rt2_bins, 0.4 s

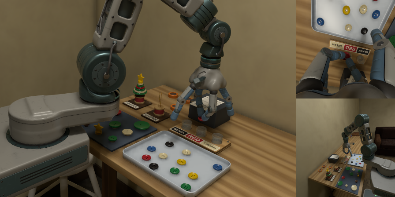R 512 -222 112, 0 0 -100, 49 87 0, 8, tips 0 -14 155, 97 0 156, 0 13 155, -98 0 156. Base. Camera -289 -740 560, 67 63 -40, 71 -70 6

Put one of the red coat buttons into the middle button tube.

0 157 145 129 128 129 129 255 128 128 128 128 128 128 128 128 128 128 128 128 128 128 128
